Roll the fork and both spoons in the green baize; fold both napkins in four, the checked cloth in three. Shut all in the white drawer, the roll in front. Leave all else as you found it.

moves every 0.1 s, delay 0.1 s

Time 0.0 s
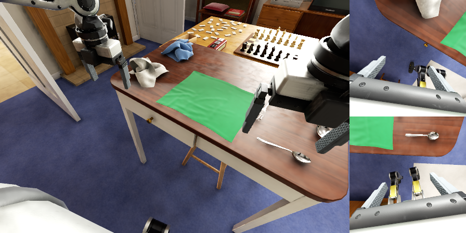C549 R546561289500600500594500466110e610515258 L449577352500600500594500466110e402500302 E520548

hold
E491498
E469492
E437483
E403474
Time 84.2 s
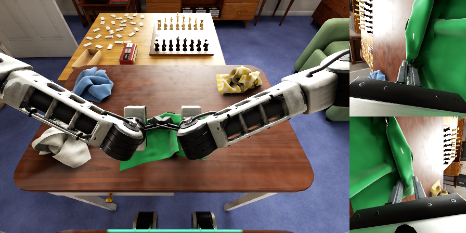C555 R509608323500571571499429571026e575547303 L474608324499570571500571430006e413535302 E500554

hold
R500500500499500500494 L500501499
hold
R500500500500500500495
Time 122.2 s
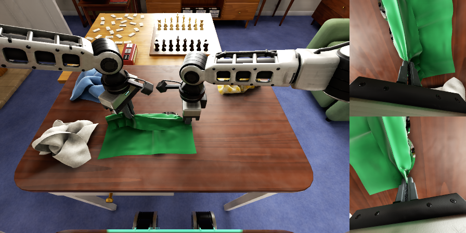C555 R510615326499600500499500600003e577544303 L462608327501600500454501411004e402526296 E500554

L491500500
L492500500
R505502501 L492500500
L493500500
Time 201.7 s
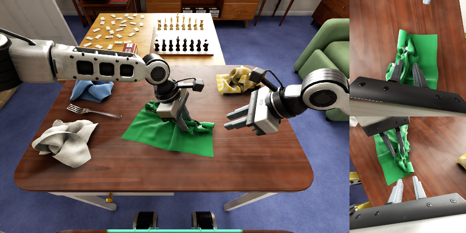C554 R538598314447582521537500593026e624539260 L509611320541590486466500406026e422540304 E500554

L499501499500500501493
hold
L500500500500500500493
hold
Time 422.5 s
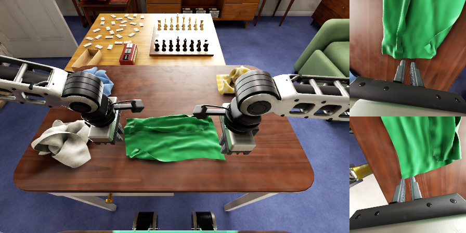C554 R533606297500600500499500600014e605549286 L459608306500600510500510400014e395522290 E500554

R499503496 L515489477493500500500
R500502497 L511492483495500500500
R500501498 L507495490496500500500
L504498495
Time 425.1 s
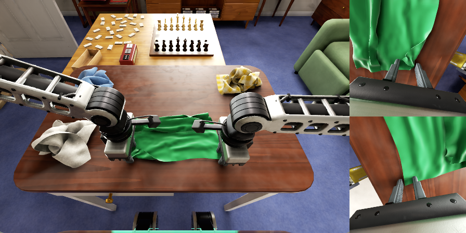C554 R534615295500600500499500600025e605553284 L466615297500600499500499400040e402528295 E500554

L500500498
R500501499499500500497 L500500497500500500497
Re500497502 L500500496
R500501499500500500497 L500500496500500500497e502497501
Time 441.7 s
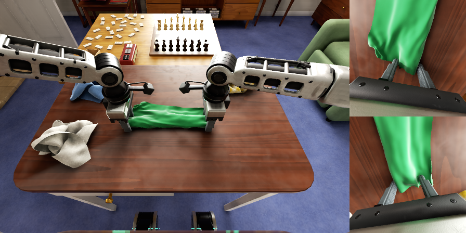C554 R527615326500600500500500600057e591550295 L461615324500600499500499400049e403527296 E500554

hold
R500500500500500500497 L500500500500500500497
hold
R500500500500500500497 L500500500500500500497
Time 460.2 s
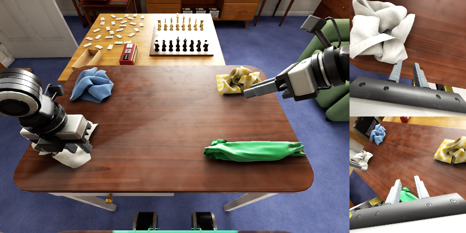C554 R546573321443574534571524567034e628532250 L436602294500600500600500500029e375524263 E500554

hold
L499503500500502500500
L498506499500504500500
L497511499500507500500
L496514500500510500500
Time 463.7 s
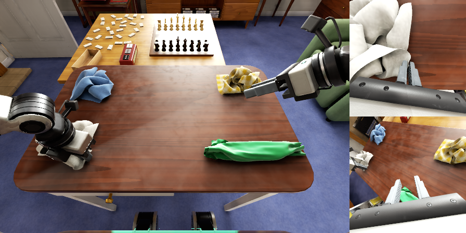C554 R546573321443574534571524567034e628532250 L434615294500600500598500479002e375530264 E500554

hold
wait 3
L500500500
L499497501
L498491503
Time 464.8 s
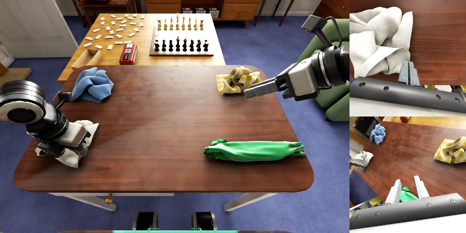C554 R546573321443574534571524567034e628532250 L432608296501600500598499479002e374528261 E500554

L499463511
L499459513502500500500
L500457514503500500500
L502456514504500500500e501485500
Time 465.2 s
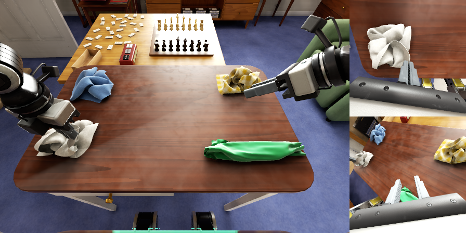C554 R546573321443574534571524567034e628532250 L432589302500600504598500479002e373523258 E500554

L505456515504500500500
L508457516505500499500
L511458517505500499500
L516459517506500498500
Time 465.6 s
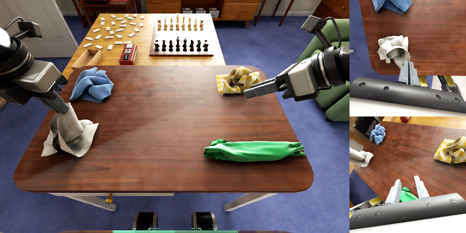C554 R546573321443574534571524567034e628532250 L435570309501599511598501479002e375517261 E500554

L519460517506500498500
L521460517507500498500e513478515
L522460518507501498500e514476514
L522460518507501498500
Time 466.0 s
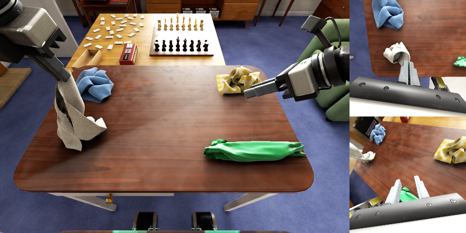C554 R546573321443574534571524567034e628532250 L443554315504598520598500479002e379510266 E500554

L522461518507500497500
L523462518507500497500
L523463517507501498500
L523466516507501498500
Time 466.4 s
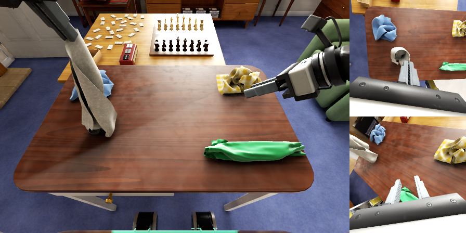C554 R546573321443574534571524567034e628532250 L453537323508595530598499478002e386502272 E500554

L524468515507501497500
L525471514507501497500e518482508
L525473514507501498500
R500500500 L525474513507501498500
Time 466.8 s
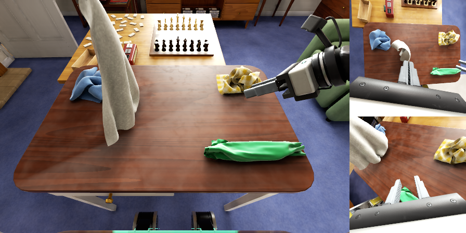C554 R546573321443574534571524567034e628532250 L465522330511591540597498476002e396492278 E500554

L525474513507501497500
L524475513506501497500
L523477512506501498500
L521480510505501498500
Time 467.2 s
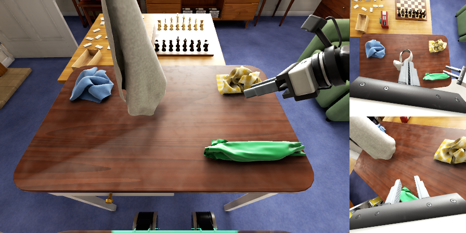C554 R546573321443574534571524567034e628532250 L474512335515587547597497475002e402488281 E500554

L517483508504501498500
L511488506503501499500
L506493504502500499500
L503497502
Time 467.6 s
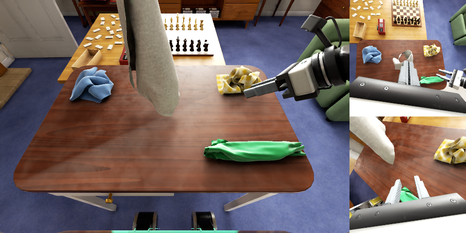C554 R546573321443574534571524567034e628532250 L480506338517584551596496474002e408485283 E500554

L501499501501500500500
hold
hold
hold
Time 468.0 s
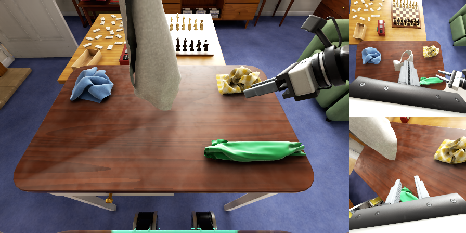C554 R546573321443574534571524567034e628532250 L481506338517584552596497474002e409485283 E500554

E500488
E500464
E500437
E500424
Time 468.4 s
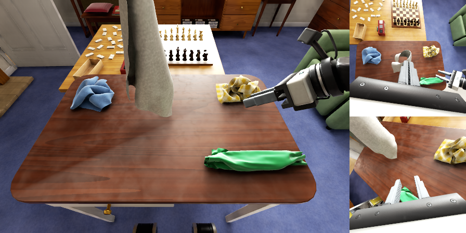C550 R546575320443574534571524567034e628533249 L481507337517584552596496474002e409486282 E500550

E500435
hold
hold
hold
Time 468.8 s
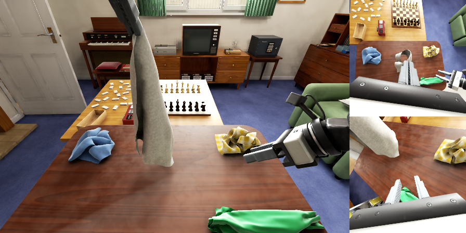C535 R546580317443574534571524567034e628539246 L481513335517584552596496474002e409491280 E500535

hold
hold
hold
hold
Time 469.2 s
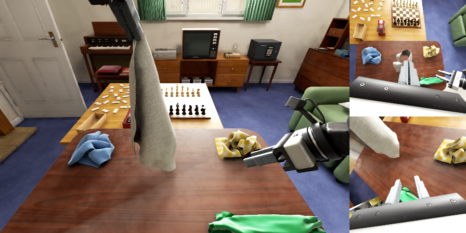C535 R546580317443574534571524567034e628539246 L481513335517584552596496474002e409492280 E500534

hold
hold
hold
hold
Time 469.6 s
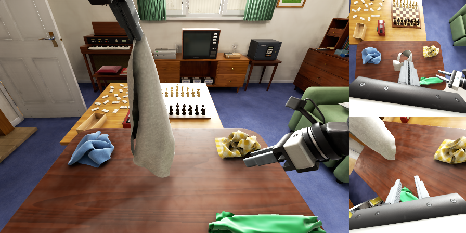C535 R546580317443574534571524567034e628539246 L481513335517584552596496474002e409492280 E500534

hold
hold
hold
hold
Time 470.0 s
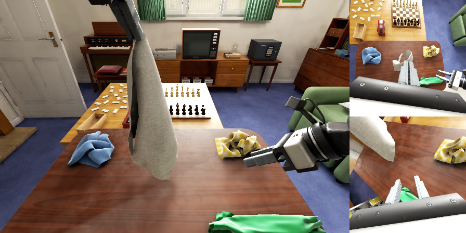C535 R546580317443574534571524567034e628539246 L481513335517584552596496474002e409492280 E500534

hold
hold
hold
hold
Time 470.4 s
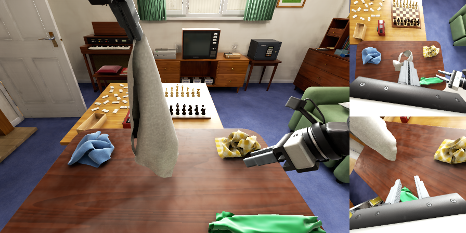C535 R546580317443574534571524567034e628539246 L481513335517584552596496474002e409492280 E500534

hold
hold
hold
hold
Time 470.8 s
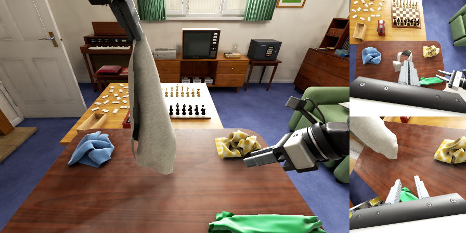C535 R546580317443574534571524567034e628539246 L481513335517584552596496474002e409492280 E500534

hold
hold
hold
hold
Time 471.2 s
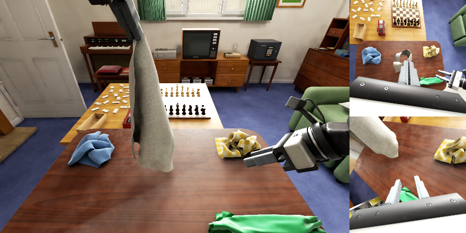C535 R546580317443574534571524567034e628539246 L481513335517584552596496474002e409492280 E500534

hold
hold
hold
hold
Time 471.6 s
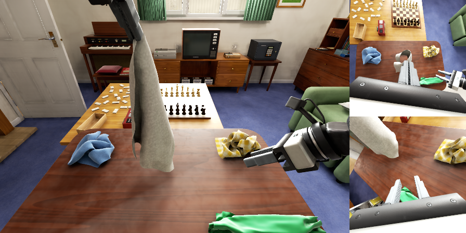C535 R546580317443574534571524567034e628539246 L481513335517584552596496474002e409492280 E500534

hold
hold
hold
hold
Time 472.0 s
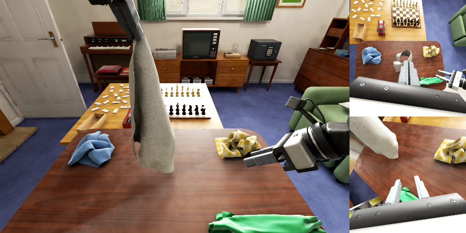C535 R546580317443574534571524567034e628539246 L481513335517584552596496474002e409492280 E500534

hold
hold
hold
hold
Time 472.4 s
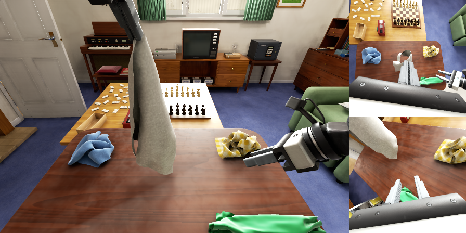C535 R546580317443574534571524567034e628539246 L481513335517584552596496474002e409492280 E500534

hold
hold
hold
hold
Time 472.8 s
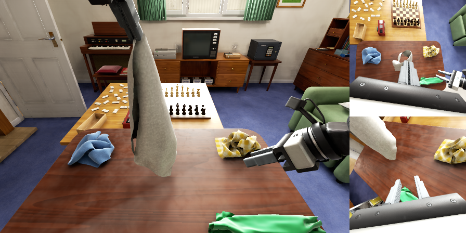C535 R546580317443574534571524567034e628539246 L481513335517584552596496474002e409492280 E500534

hold
hold
hold
hold
R495500500501500500492
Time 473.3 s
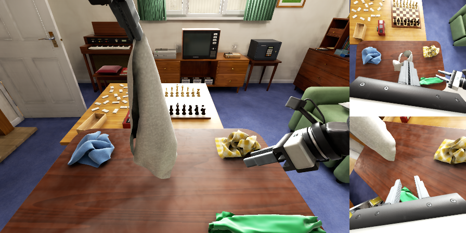C535 R546580317443574534571524567034e628539246 L481513335517584552596496474002e409492280 E500534

R488499501501501501500
R477499502502502501500
R469499503504502501500
R463499503505502501500
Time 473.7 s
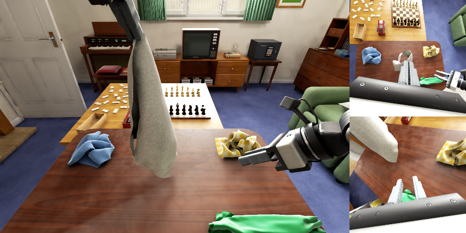C535 R539580318443573537572523566026e626541253 L481513335517584552596496474002e409492280 E500534

R459498503505503502500
R458497503506503502500e483509536
R459497503507504502500e480510536
R460494502509505503500
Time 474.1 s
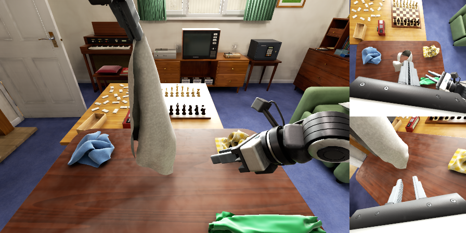C535 R524579319443569544573520565026e621544264 L481513335517584552596497474002e409492280 E500534

R461492502511506503500
R462490502513507504500
R463488502514508505500
R465486501515508505500
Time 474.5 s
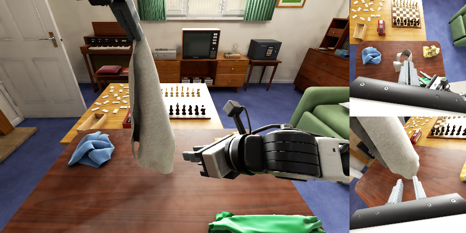C535 R505576320444556561579512560026e604555282 L481513335517584552596496474002e409492280 E500534

R467485501515508505500e456521526
R470484502515508505500e456517522
R472483503515508504500e456515519
R475482502514508504500e457513515
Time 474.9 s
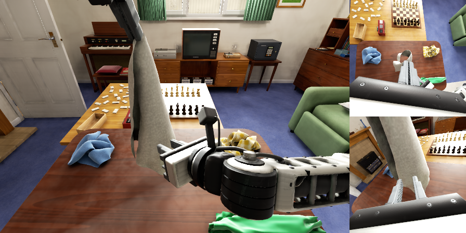C535 R491569321450537578585506552026e586563292 L481513335517584552596497474002e409492280 E500534

R476482502514508505500e457511511
R477482503514508505500e460508509
R478482503514508504500e462504508
R481483504512506503500
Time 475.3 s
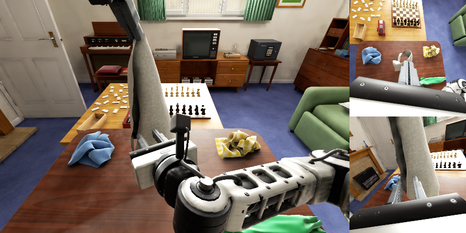C535 R480561322458516589591502542026e568567297 L481513335517584552596497474002e409492280 E500534

R484485505510505503500
R487489507507504502500
R490491507505503501500
R494494506503501501500
